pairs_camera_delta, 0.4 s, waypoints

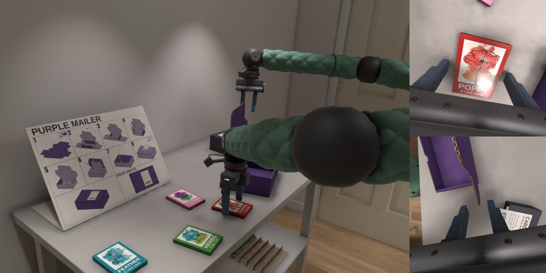R 179 -115 1319, -9 99 5, -94 -10 32, 34. L 88 213 1006, -3 95 30, 47 -25 85, 98. Base. Camera 1347, 4 -95 -31

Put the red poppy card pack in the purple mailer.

R: position x=+1 y=-1 z=-1 rotation rx=+0.0 ry=+0.0 rz=+0.1 | L: position x=+1 y=+4 z=+1 rotation rx=+0.4 ry=-0.1 rz=+0.4 grip=-23
